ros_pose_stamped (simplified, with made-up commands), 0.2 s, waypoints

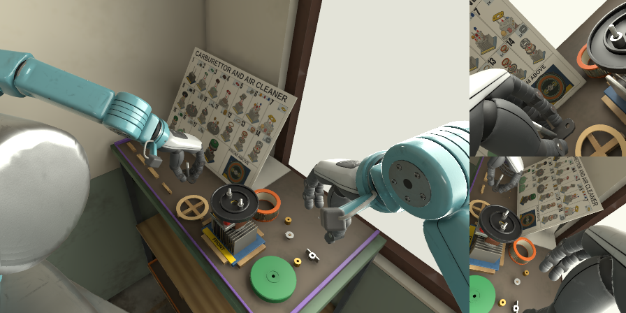R 400 -303 266, 0 0 -100, 84 54 0, 48, tips 15 17 124, 24 80 126, 6 81 125. L 517 8 130, 0 -1 -100, -89 45 -1, 13, tips 15 -32 124, 24 -60 125, 6 -60 125. Base. Camera 82 -282 620, 71 28 -64, 40 -92 4
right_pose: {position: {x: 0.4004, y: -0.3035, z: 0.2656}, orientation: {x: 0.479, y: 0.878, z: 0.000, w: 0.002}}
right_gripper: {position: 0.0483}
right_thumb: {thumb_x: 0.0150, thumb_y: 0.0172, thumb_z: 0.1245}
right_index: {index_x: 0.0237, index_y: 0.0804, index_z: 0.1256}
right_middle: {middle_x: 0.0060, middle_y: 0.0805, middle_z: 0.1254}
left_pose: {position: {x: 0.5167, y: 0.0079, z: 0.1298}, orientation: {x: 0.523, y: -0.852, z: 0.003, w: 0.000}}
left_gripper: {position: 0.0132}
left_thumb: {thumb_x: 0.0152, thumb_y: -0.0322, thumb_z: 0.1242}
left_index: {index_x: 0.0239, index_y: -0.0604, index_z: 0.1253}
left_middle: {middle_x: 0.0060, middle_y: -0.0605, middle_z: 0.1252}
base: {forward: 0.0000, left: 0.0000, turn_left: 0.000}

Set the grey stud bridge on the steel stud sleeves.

right_pose: {position: {x: 0.4004, y: -0.3037, z: 0.2651}, orientation: {x: 0.479, y: 0.878, z: 0.001, w: 0.001}}
right_gripper: {position: 0.0303}
right_thumb: {thumb_x: 0.0150, thumb_y: 0.0261, thumb_z: 0.1245}
right_index: {index_x: 0.0237, index_y: 0.0684, index_z: 0.1256}
right_middle: {middle_x: 0.0060, middle_y: 0.0685, middle_z: 0.1254}
left_pose: {position: {x: 0.5037, y: -0.0368, z: 0.1604}, orientation: {x: 0.520, y: -0.854, z: 0.007, w: 0.001}}
left_gripper: {position: 0.0005}
left_thumb: {thumb_x: 0.0160, thumb_y: -0.0442, thumb_z: 0.1206}
left_index: {index_x: 0.0228, index_y: -0.0536, index_z: 0.1232}
left_middle: {middle_x: 0.0057, middle_y: -0.0538, middle_z: 0.1224}
base: {forward: -0.0002, left: -0.0001, turn_left: 0.000}
